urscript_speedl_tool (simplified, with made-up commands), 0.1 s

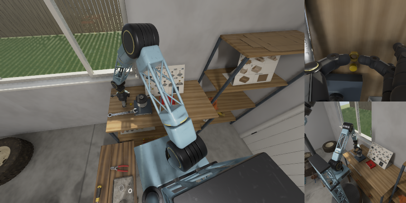R -268 826 599, 0 100 0, -14 0 99, 16, tips 0 -23 158, 30 98 175, 0 16 161, -30 98 176. Camera 854, 0 80 60, 100 0 0

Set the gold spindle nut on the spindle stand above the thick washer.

speedl(in_tool([0.002, 0.002, -0.048, 0.00, 0.00, 0.00]), a=5)
rq_move(253)
set_thumb([0.000, 0.000, 0.000])
set_index([0.000, -0.016, 0.004])
set_middle([0.000, 0.000, 0.000])
set_ring([0.000, 0.000, 0.000])
